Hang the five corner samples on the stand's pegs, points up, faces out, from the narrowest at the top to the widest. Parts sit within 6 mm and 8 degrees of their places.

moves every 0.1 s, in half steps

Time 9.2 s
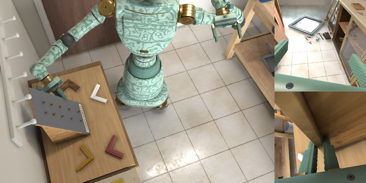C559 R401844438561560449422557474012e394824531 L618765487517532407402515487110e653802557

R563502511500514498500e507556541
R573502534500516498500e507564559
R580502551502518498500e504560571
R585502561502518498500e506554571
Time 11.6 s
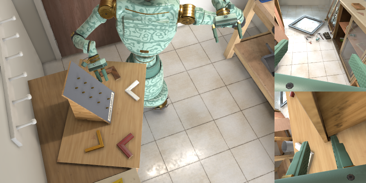C559 R453847473539565435419557509038e402850561 L619766487517533407402515487110e653802557

hold
hold
R492500505498498502462
R481500512494492503500
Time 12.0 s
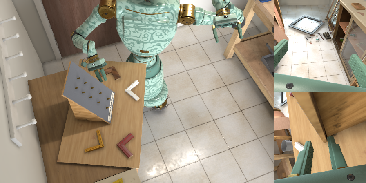C559 R453847473540565435418557507027e401850562 L619766487517533407402515487110e653802557

R466502521488484505500
R450502524483478507500
R438500523481474508500
R434496519481472508500
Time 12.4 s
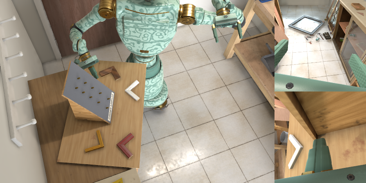C559 R440847478548559435416552484000e399848575 L619766487517533407402515487110e653802557

R433492512479472508500
R431488506479472508500e490484521
R430488498479472508500
R433488490479472508500
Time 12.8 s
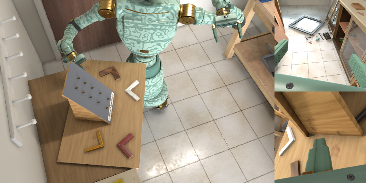C559 R425845479559552438419543459000e396843581 L619766487517532407402515487110e653802557

R435490481479474508500
R438496471479474508500
R447502459479472510500
R458508450479472510500
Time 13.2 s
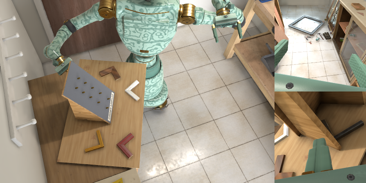C559 R413845473567547443427531440000e390837573 L619766487517533407402515487110e653802557

R471516443479472508500e492486425
R483524438477474508500
R497532438477474510500
R507536440479474510500
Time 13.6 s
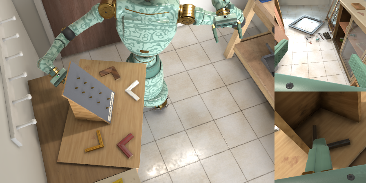C559 R409851458577542452442514419000e390834555 L619766487517533407402515487110e653802557

R515536445481474508500
R518536451483478509500
R517526465487484507500
R512516479492490505500
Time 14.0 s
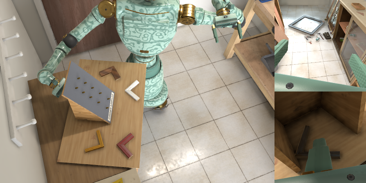C559 R413857448582541460455502411000e395833538 L619766487517533407402515487110e653802557

R505508490
hold
R498498502498500500500
R500498502
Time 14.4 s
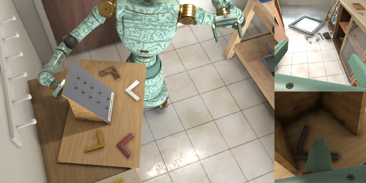C559 R413858448582540460456500410000e396832536 L619766487517533407402515487110e653802557

R500500500500500500500
hold
hold
R504500502498500504500
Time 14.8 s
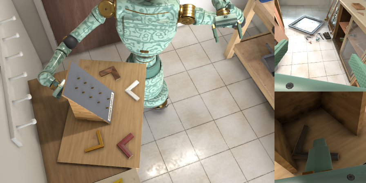C559 R413858448582541460456499410000e396832536 L619766487517533407402515487110e653802557

R510502503493500507500
R516510503487500513500
R520514506482500519500
R517516507480498520500
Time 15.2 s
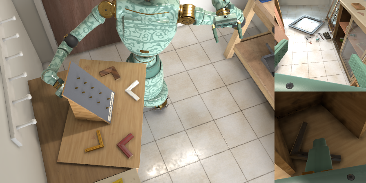C559 R417861449577545456458485411000e395836541 L619766487517533407402515487110e653802557

R515518507482498519500
R515522507487500515500
R515520509491500509500
R513516509
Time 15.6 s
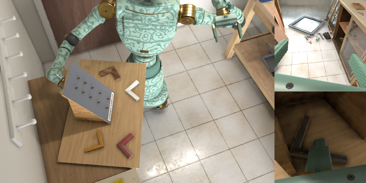C559 R420865450573548452460473412000e396839547 L619766487517533407402515487110e653802557

R509512507e507514507
R506506502500500500500
hold
hold
hold
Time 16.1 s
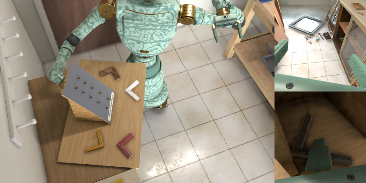C559 R421866451573548452460473412000e397841548 L619766487517533407402515487110e653802557

R500502502
R500508502
R500510500
R500508500
